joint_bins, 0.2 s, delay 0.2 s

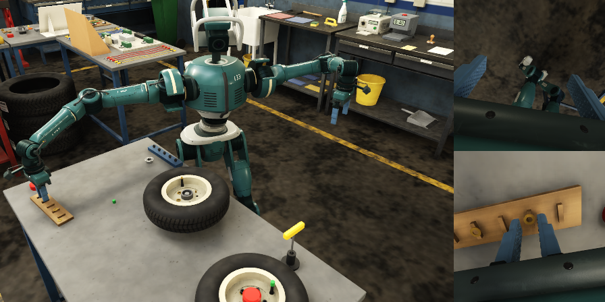R joints 68 93 -91 46 -73 74 13, 225 -773 42, -1 -1 -100, -89 -46 1, 22. L joints 143 80 -125 106 -77 104 -124, 373 428 245, 0 0 -100, 52 -85 0, 110. Torso joints 411. Base. Camera 1487 -519 922, -79 31 -53, 36 93 1

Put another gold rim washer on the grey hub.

127 128 127 128 129 127 128 31 128 128 128 128 128 128 128 255 128 128 128 128
